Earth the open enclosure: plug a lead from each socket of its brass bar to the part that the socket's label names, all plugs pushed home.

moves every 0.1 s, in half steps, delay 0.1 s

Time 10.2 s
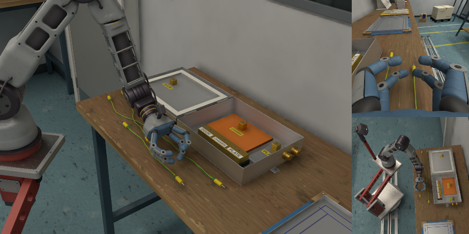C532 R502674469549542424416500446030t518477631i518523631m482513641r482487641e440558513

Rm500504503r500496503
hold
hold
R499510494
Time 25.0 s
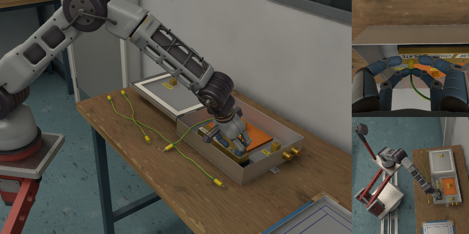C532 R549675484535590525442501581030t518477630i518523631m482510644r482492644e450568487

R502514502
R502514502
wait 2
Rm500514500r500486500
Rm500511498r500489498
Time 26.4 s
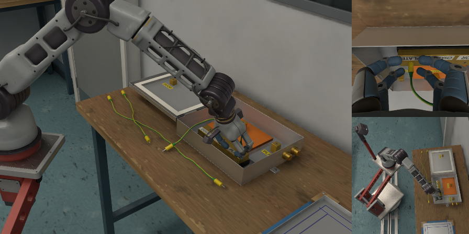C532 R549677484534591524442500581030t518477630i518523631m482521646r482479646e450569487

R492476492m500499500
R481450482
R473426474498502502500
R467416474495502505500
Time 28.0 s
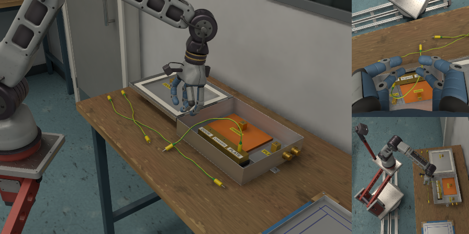C532 R505647494478597490463501593030t518477630i518523631m482520646r482480646e433552503

R462564524489510530500
R474584517493508523500
R487586512497504516500
R495574505498502508500
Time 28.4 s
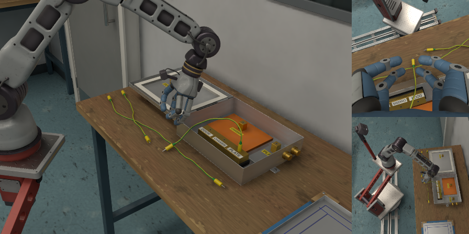C532 R498659498460590486469500595030t518477630i518523631m482520646r482480646e440558505

R500558502
R500540500
R502522498
hold
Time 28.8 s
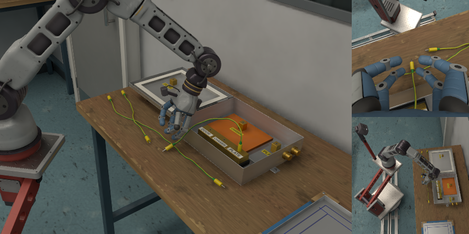C532 R497672499456589486470500595030t518477630i518523631m482520646r482480646e446563506

hold
hold
hold
R502510502500498502500
R503520505500494502500
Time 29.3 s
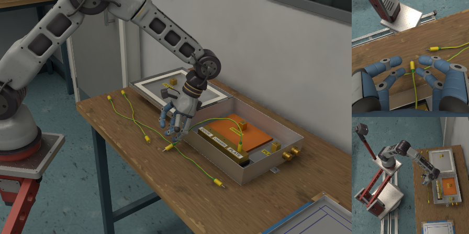C532 R497673499456589486470500595030t518477630i518523631m482520646r482480646e447564506

R505528507500494502500
R503528505498494502500
R503528505
R503524505500496502500
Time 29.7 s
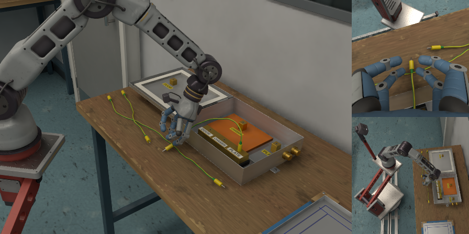C532 R498679500455588483465500594030t518477630i518523631m482520646r482480646e451568508

R503520503
R502516502
R502508500
hold
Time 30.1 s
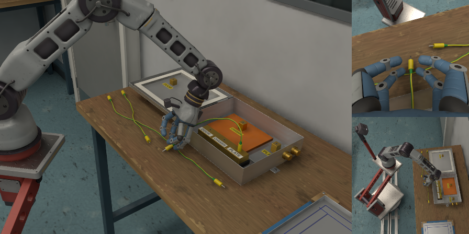C532 R498683500455588483464500593030t518477630i518523631m482520646r482480646e452570508

hold
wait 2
R498498500
R498496500
hold
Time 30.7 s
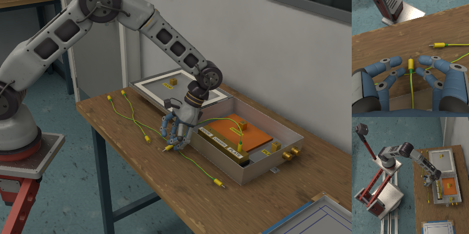C532 R498683500455588483464500593030t518477630i518523631m482520646r482480646e452570508

hold
hold
Rm500483497r500517497
hold
hold
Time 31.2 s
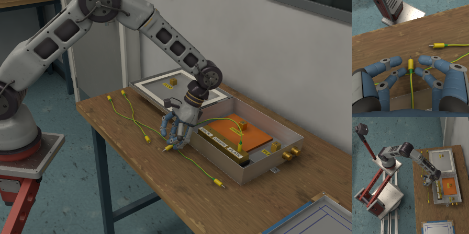C532 R498683500455588483464500593030t518477630i518523631m482513646r482487645e452569508

Rm500490497r500510497
Rm500490496r500511496
Rm500489495
Rm500488494
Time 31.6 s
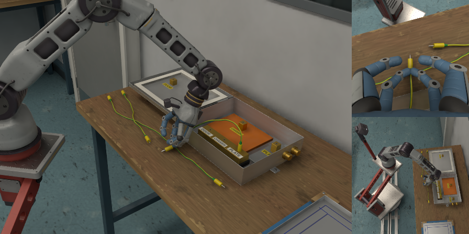C532 R498683500455588483464500593030t518477630i518523631m482506645r482494645e452569508

Rm500493497r500505497
Rm500495498r500504498
Rm500496498
Rr500504498
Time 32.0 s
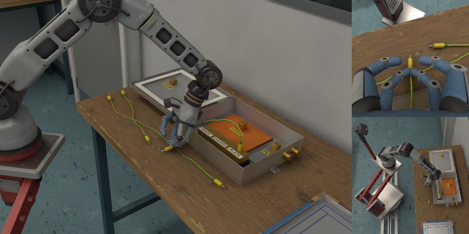C532 R498683500455588483464500593030t518477630i518523631m482506645r482494645e452569508

hold
Rm500510502r500490502
Rm500514502r500486502
Rm500513502r500487502
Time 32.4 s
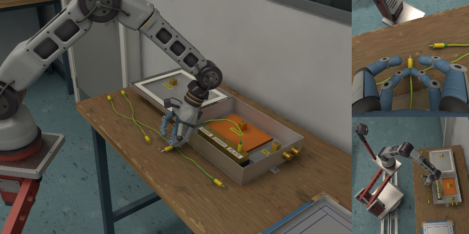C532 R498683500455588483464500593030t518477630i518523631m482509645r482491645e452569508

hold
hold
hold
hold
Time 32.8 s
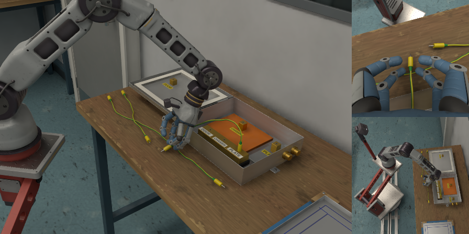C532 R498683500455588483464500593029t518478631i518523631m482519647r482481647e452569508

hold
hold
hold
R500488500
R500474500
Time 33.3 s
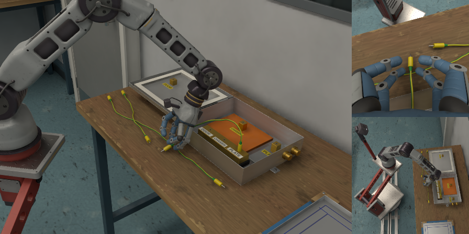C532 R498683500455588483464500593030t518477630i518523631m482519647r482481647e452569508

R498468500
R498470500
R498470500
R500472500
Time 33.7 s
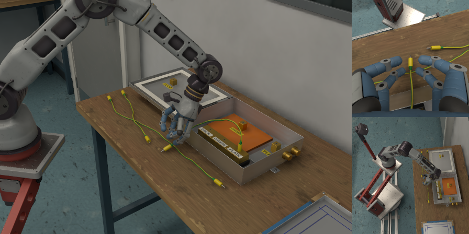C532 R498677500455588483464500593030t518477630i518523631m482519647r482481647e450567508

R500482500
hold
hold
hold
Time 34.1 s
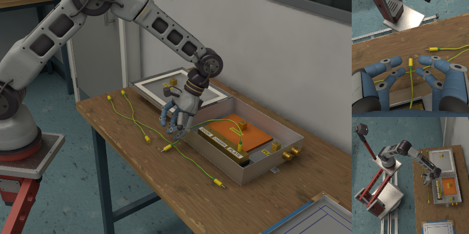C532 R498673500455588483464500593030t518478630i518523631m482519647r482481647e448565508

hold
R496510499
R495520497
R495528497500502502500
R495530497
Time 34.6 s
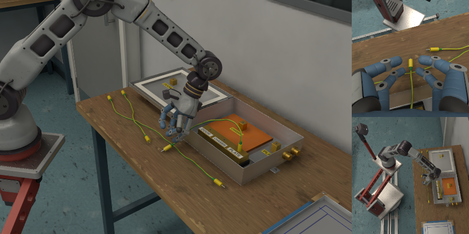C532 R497675500455588483464500593030t518478630i518523631m482519647r482481647e448565508

R496528499
R498522500
R502520500
R502516500
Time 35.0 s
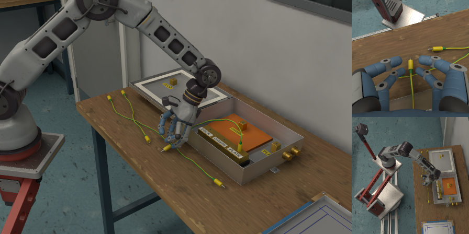C532 R496681499454587483465500594030t518478630i518523631m482519647r482481647e451568508

hold
hold
R502500500
hold
hold
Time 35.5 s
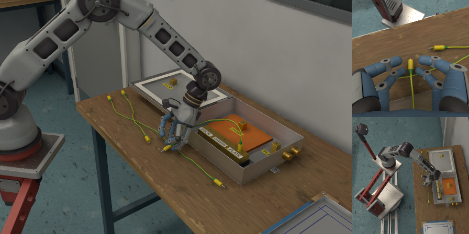C532 R497683499454587483465500594030t518478630i518523631m482519647r482481647e452569508

hold
Rm500483496r500517496
hold
hold
Rm500490497r500510497
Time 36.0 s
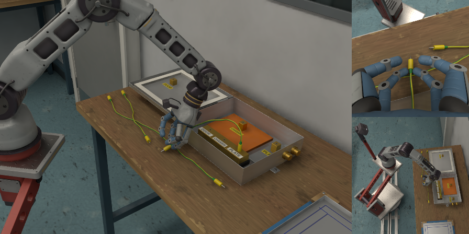C532 R497683499454587483465500594030t518478630i518523631m482510645r482490645e452569508

Rm500484494r500516494
Rm500480492r500520492
Rm500478490r500521490
Rm500477487r500523488
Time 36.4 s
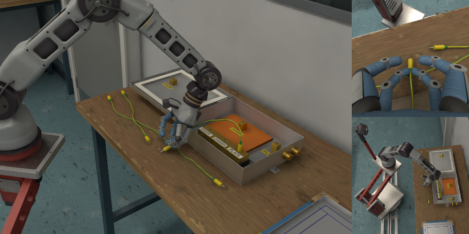C532 R497683499454587483465500594030t518477630i518523631m482509646r482491646e452569508

Rm500476487r500524487
hold
hold
R504476501500504498500
R512452501501508494500
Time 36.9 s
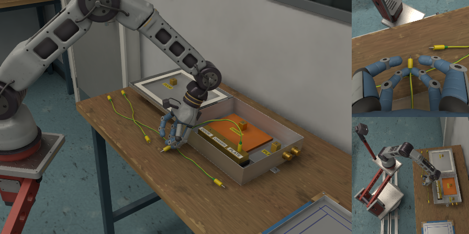C532 R497682500454587483465500594030t518478630i518523631m482508646r482492646e452569508

R529434500505514487500
R541430499506520481500
R552434495505524477500
R556448496505524477500
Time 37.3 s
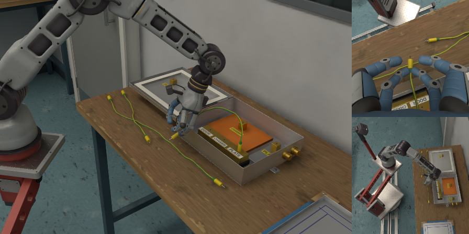C532 R504668500463592491477500597030t518478630i518523631m482508646r482492646e447564505

R560458497503524476500
R562464497504526474500
R562470497502526474500
R562474499500526473500
